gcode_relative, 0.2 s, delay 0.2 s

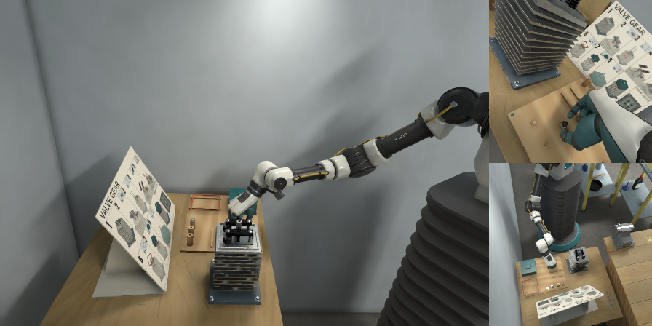R 472 -541 30, -1 0 -100, 100 -9 -1, 13, tips 15 27 125, 15 67 126, 6 43 74, -10 40 66, -21 39 60. Base. Camera 975 153 698, -53 -73 -43, -83 55 8

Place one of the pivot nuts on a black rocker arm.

G91 G1 X0.1 Y-0.2 Z-3.9 A0.0 B0.0 C0.0 S13.1
